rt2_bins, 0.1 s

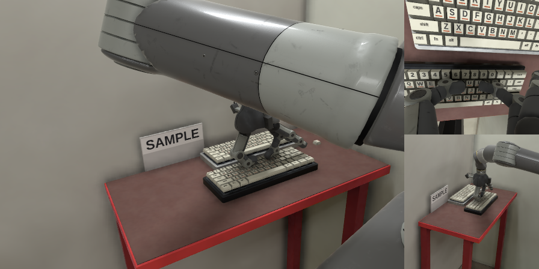R 569 -259 37, -2 -13 -99, -20 -97 13, 26, tips 0 -25 154, 30 125 157, 0 24 160, -30 125 157. Camera 45 319 443, 75 -55 -38, -61 -79 -8

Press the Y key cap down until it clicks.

0 128 128 129 128 128 128 203 128 128 129 128 128 128 128 128 128 128 128 128
